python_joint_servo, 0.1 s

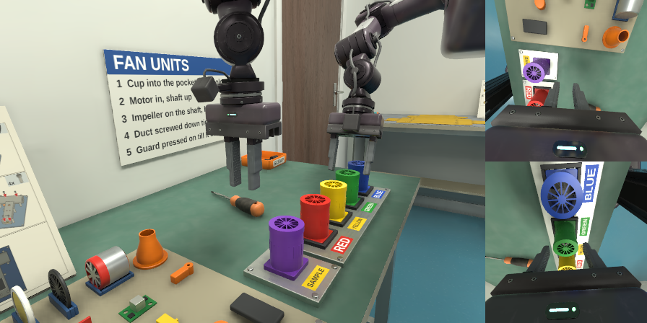R joints 82 33 -114 126 -48 -20 81, 286 -7 94, 0 34 -94, -100 -2 0, 66. L joints 106 66 -125 122 -69 -5 53, 370 281 136, 0 0 -100, 100 0 0, 26. Torso joints 796. Base. Camera 115 636 281, 57 -78 -25, -81 -58 -4
right.servo_j([1.435, 0.582, -1.995, 2.200, -0.845, -0.358, 1.416])
right.gripper.move(0.066)
left.servo_j([1.849, 1.151, -2.185, 2.137, -1.205, -0.095, 0.929])
left.gripper.move(0.026)
torso.move(0.796)
base.move(0.000, 0.000, 0.000)

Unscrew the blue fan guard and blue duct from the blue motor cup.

right.servo_j([1.517, 0.669, -1.957, 2.312, -0.912, -0.321, 1.519])
left.servo_j([1.848, 1.150, -2.185, 2.137, -1.204, -0.096, 0.931])
